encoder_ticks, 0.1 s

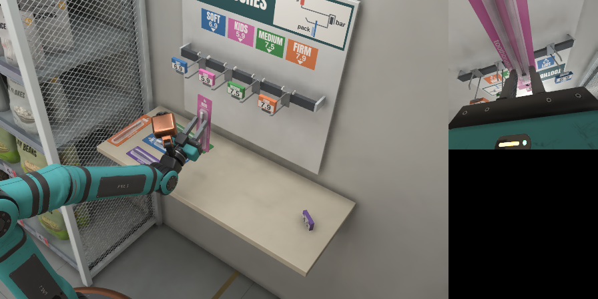R joints -16 -15 138 -9 -55 10, 613 182 240, 86 37 35, -40 91 4, 25. Camera -11 -777 1111, 46 60 -65, 82 -58 4
1871,1877,3623,1950,1427,2161,25

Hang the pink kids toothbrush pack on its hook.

1862,1926,3585,1937,1376,2139,22
